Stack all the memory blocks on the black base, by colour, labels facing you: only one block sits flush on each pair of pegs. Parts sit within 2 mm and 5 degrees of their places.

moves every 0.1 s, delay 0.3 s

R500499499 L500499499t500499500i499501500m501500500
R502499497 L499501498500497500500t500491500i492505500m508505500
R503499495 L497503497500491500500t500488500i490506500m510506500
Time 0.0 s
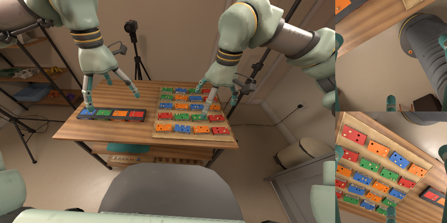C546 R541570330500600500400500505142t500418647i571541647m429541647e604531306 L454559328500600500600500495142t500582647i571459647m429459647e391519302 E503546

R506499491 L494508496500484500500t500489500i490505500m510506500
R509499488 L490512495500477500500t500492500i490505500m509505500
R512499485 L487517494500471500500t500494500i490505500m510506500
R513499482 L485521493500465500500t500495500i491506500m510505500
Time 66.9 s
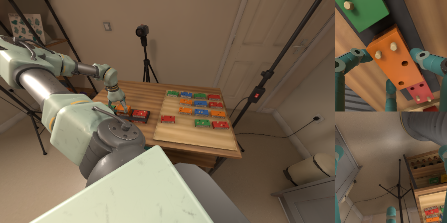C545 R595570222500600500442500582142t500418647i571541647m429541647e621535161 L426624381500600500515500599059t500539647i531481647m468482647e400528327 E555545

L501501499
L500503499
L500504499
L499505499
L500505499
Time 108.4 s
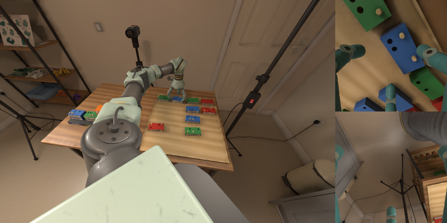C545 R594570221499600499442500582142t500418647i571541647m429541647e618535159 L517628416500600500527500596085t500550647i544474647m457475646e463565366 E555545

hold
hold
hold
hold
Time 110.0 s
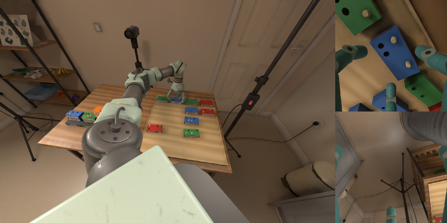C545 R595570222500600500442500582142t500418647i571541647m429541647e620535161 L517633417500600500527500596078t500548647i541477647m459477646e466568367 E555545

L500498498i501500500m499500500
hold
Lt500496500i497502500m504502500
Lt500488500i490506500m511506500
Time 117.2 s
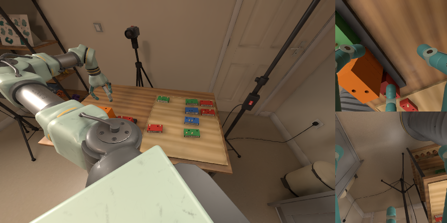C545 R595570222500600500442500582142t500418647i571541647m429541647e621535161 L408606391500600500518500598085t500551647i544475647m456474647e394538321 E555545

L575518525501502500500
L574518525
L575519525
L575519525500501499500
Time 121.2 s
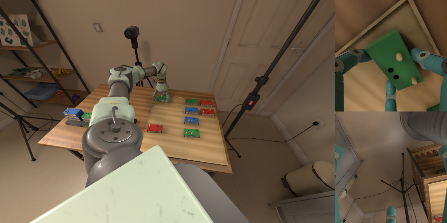C545 R595570222500600500442500582142t500418647i571541647m429541647e620535161 L490634420501600500525500597061t500540646i532480646m468480646e447563365 E555545

L439466470500498500500i498505499m501505499
L435470467
L434475466499498500500
L434477466
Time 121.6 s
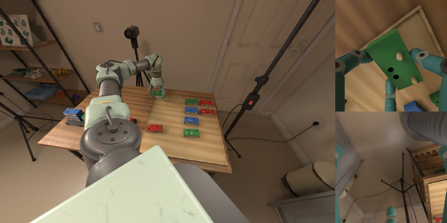C545 R595570222500600500442500582142t500418647i571541647m429541647e620535161 L480621416500600501524499597057t500539647i530481646m470481646e435556361 E555545

L434480467499498501500i499505500m501505500e453486459
L433481466
L432483466500498500500
L431484466
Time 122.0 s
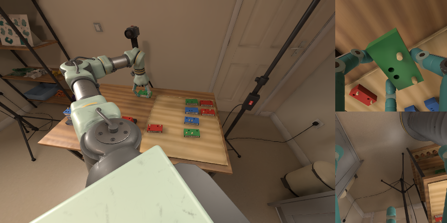C545 R595570222500600500442500582142t500418647i571541647m429541647e621535161 L457612405501600501522499598057t500539647i530481646m469482646e415549348 E555545

L432485466500498500500e468487452
L432485466e472489452
L432486466500498500500e476490453
L431488466e480487454
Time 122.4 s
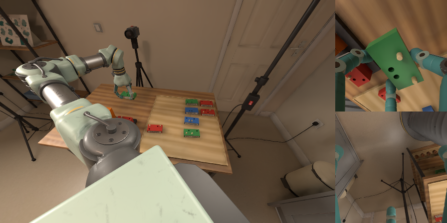C545 R595570222500600500442500582142t500418647i571541647m429541647e621535161 L433607393500600501520499598058t500539647i530481647m469482646e399544331 E555545

L431490465500498500500e483490455
L431494465e487491460
L434504467500498501500e489499465
L439516470e491506471
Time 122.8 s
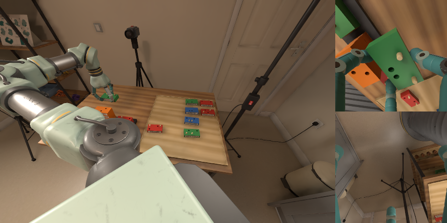C545 R595570222500600500442500582142t500418647i571541647m429541647e621535161 L409602382500600501518499598058t500539647i530481647m469482646e390540313 E555545

L457530478500499501500e492519481
L476539487
L492538495
L498529499500500500500
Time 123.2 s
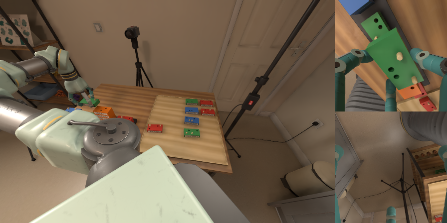C545 R596570222500600500442500582142t500418647i571541647m429541647e621535161 L385603370500600501516499599058t500539647i530481647m469482646e385539300 E555545

L500516499
hold
hold
hold
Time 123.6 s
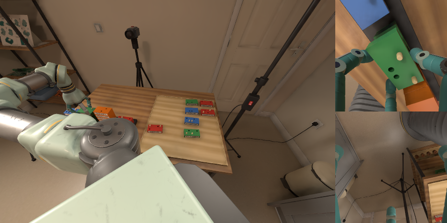C545 R596571222500600500442500582142t500418647i571541647m429541647e621536161 L379617367500600500516500599058t500539647i530481647m469482646e384547297 E555545

hold
hold
L500500500
L500502500
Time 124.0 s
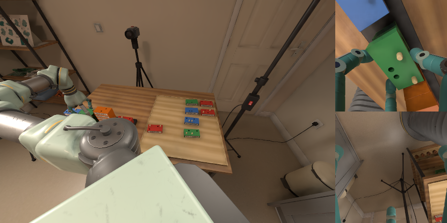C545 R596571222500600500442500582142t500418647i571541647m429541647e621536161 L379619367500600500516500599058t500539647i530481647m469482646e384549298 E555545

L500504500
L499505499
L499505499
L499506498
L500504499
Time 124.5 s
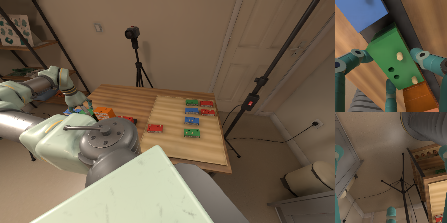C545 R596571222500600500442500582142t500418647i571541647m429541647e621535161 L379620367500600500516500599058t500539647i530481647m469482646e384549298 E555545

hold
hold
hold
L500499498
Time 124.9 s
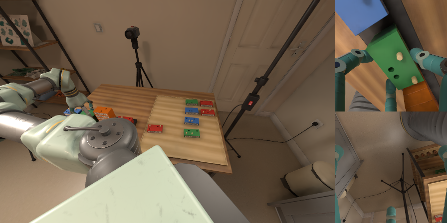C545 R596571222500600500442500582142t500418647i571541647m429541647e621535161 L379622367500600500516500599058t500539647i530481647m469482646e384551298 E555545

hold
L500498497
hold
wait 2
L499499499t500495499i500504499m501503499
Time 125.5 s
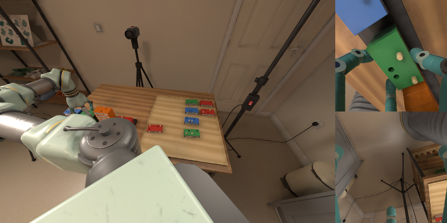C545 R596571222500600500442500582142t500418647i571541647m429541647e621535161 L379623367500600500516500599057t500539647i530481647m469482646e384551298 E555545

L499500499t500498500i500501500m500501500
L500499499t500501500i501500500m499500500
L500496499t500502500i502499500m498499500
L500486499t500503500i503498500m496499500
L500473499t500504500i504498500m496498500
L503457499t500511499i512494500m489494500e501478498
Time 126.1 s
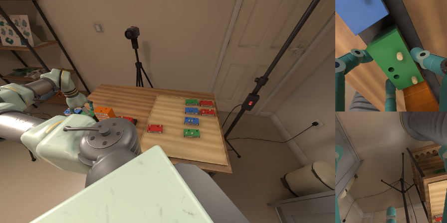C545 R596571222500600500442500582142t500418647i571541647m429541647e621535161 L379623367500600500516500599059t500541647i531481647m469481646e384551298 E555545

L509448499t500508499m490494500
L529451501m492496500
L550462503
L568478505e505490513
